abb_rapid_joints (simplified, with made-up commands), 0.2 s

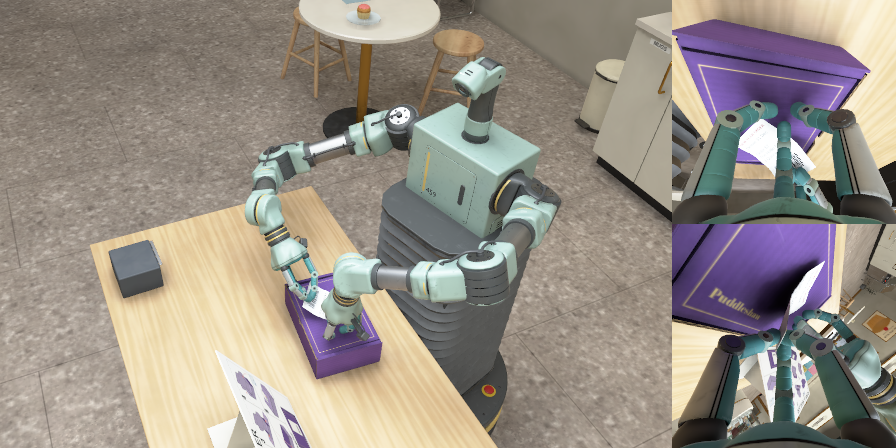R joints 63 39 -59 99 -102 80 116, 507 -55 924, -1 74 -67, -1 67 74, 0, tips 0 -12 146, 4 0 146, -7 4 147. L joints 105 21 -117 94 -88 69 65, 506 45 892, -3 -20 -98, 94 33 -10, 18, tips 0 17 146, 14 -9 146, -14 -8 147. Torso joints 317. Base. Camera 1201 770 2127, -51 -54 -67, -75 66 4
T_ROB_R: MoveAbsJ [63.2,38.7,-59.0,98.8,-101.6,80.2,116.0], v10, fine, tool0;
T_ROB_R: g_MoveTo 0.0;
T_ROB_R: Set_thumb [0.0,-12.2,145.7];
T_ROB_R: Set_index [4.1,-0.4,145.9];
T_ROB_R: Set_middle [-6.6,3.7,146.5];
T_ROB_L: MoveAbsJ [105.4,21.1,-116.9,94.4,-88.0,68.5,65.1], v10, fine, tool0;
T_ROB_L: g_MoveTo 17.6;
T_ROB_L: Set_thumb [0.0,17.2,146.4];
T_ROB_L: Set_index [14.3,-8.6,146.2];
T_ROB_L: Set_middle [-14.4,-8.1,146.5];
Set_torso [317.4];
Set_base [0.0,0.0,0.0];

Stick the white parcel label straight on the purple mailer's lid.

T_ROB_R: MoveAbsJ [63.8,38.7,-58.9,99.2,-101.6,80.6,116.8], v20, fine, tool0;
T_ROB_R: Set_thumb [0.0,-7.8,143.6];
T_ROB_R: Set_index [-4.0,-2.6,141.7];
T_ROB_R: Set_middle [1.6,-1.2,141.5];
T_ROB_L: MoveAbsJ [105.1,21.0,-117.0,94.3,-88.0,68.4,65.1], v10, fine, tool0;
T_ROB_L: g_MoveTo 20.1;
T_ROB_L: Set_thumb [0.0,18.5,146.6];
T_ROB_L: Set_index [17.1,-8.1,147.3];
T_ROB_L: Set_middle [-14.6,-8.4,146.7];
